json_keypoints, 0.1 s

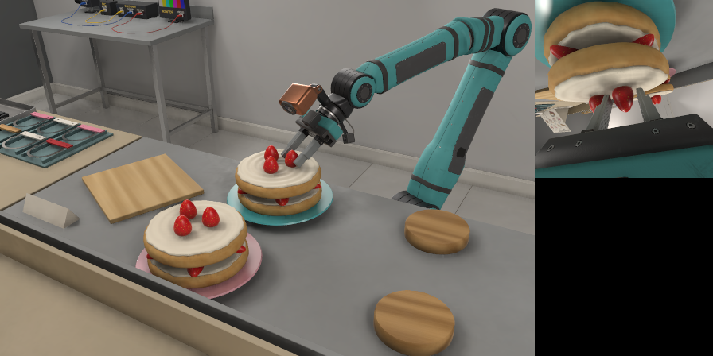R 385 -272 126, 62 -52 -59, 64 77 0, 44. Camera 1494 57 699, -83 -30 -48, -31 95 -5
{"arm": {"points": [311.3, -209.5, 196.9, 364.8, -296.0, 125.6, 405.7, -247.3, 125.7]}}

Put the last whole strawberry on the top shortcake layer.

{"arm": {"points": [311.5, -209.4, 202.7, 365.0, -295.8, 131.4, 406.0, -247.1, 131.5]}}
